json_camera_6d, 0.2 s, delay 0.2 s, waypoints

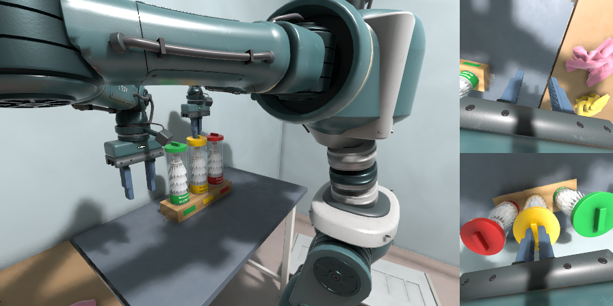R -130 -71 820, -1 96 29, -59 22 -77, 9. L -209 85 489, -1 96 28, -60 22 -77, 44. Base. Camera 461, 0 -96 -29
{"right": {"position": [-0.130, -0.071, 0.820], "rotation": [0.806, 0.180, -0.564, -0.591, 0.223, -0.775], "gripper": 0.009}, "left": {"position": [-0.209, 0.085, 0.489], "rotation": [0.800, 0.174, -0.574, -0.599, 0.220, -0.770], "gripper": 0.044}, "base": [0.000, 0.000, 0.000]}

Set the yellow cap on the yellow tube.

{"right": {"position": [-0.130, -0.069, 0.820], "rotation": [0.800, 0.178, -0.573, -0.600, 0.229, -0.766], "gripper": 0.016}, "left": {"position": [-0.209, 0.085, 0.489], "rotation": [0.797, 0.180, -0.577, -0.605, 0.223, -0.765], "gripper": 0.044}, "base": [0.000, 0.000, 0.000]}
